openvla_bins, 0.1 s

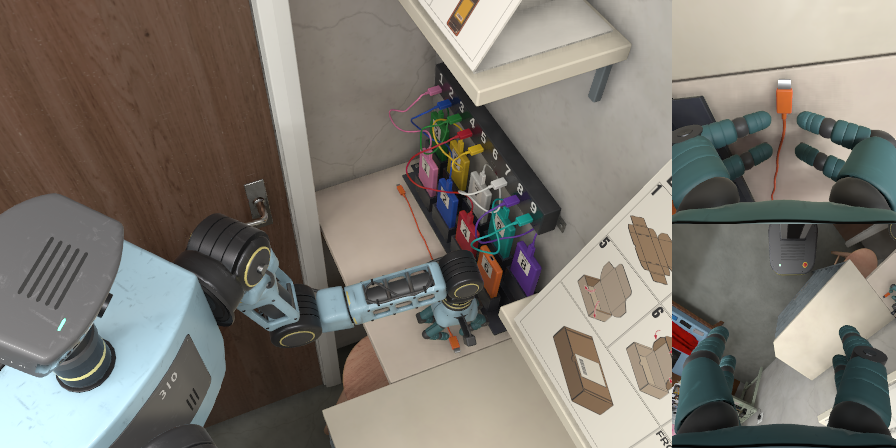R -86 311 619, 6 60 80, 49 -72 50, 112, tips 19 -66 131, 19 66 131, -19 66 131, -19 -66 131. L 233 215 1357, 6 57 82, -97 22 -8, 21, tips 19 19 109, 19 -19 109, -19 -19 109, -19 19 109. Base. Camera 1240, -6 -60 -80

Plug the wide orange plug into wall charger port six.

128 128 128 128 128 128 255 128 128 128 128 128 128 128 128 128 128 128 128 128 130 131 125 129 128 48 128 128 128 128 128 128 128 128 128 128 128 128 128 128 128
